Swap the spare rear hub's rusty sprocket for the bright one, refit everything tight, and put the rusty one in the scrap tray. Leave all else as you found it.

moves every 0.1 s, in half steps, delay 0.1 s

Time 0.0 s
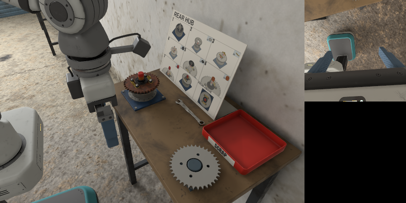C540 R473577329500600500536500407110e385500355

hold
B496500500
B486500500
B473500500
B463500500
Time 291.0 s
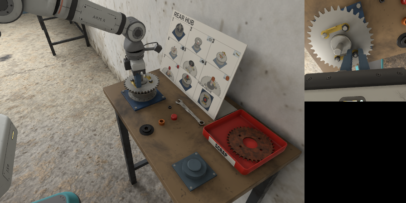C540 R480628431500600500516500401013e407530388

R496500495500624500500
R496500495497624500497
R495500496498624501497
R496498498500624500505
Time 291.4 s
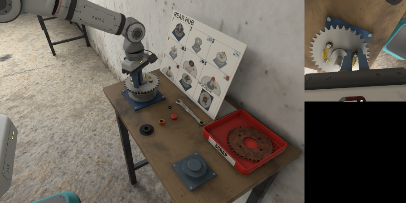C540 R480628429500600500426500433013e407529388

R494498499500626500500
R494498499500608500510
R498498501500526500506
R501498502500434500500
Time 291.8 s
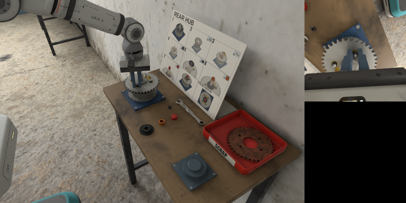C540 R479628429500600500400500505013e406529387

R504500502500386500500
R506500501500376500500
R504500502500376500500
R502500503500376500500
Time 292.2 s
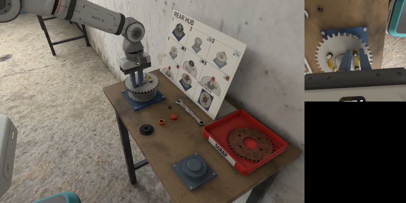C540 R480628430500600500426500433018e407530388

R501500504500376500500
R501498504501376502500
R501498504501376502500
R500500503500392500491
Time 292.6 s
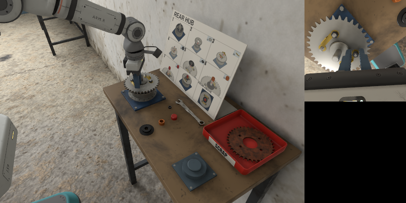C540 R480628430500600500494500400018e407530388

R498500501500474500500
R499500498500564500500
R499498496500614500500
R499498496500624500500
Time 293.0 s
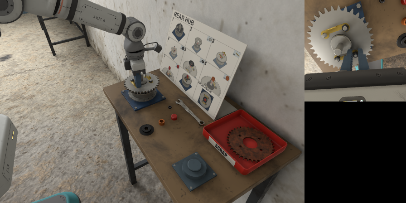C540 R480628431500600500517500401013e407530388

R498498497500626500497
R496498495500626500497
R496498498500624500497
R496498498498624501505
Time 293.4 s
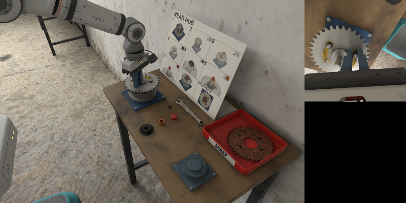C540 R480628429500600500425500434013e407529387

R494498499498624501500
R494498499499616498500
R496498501499574498500
R498498501500530500500
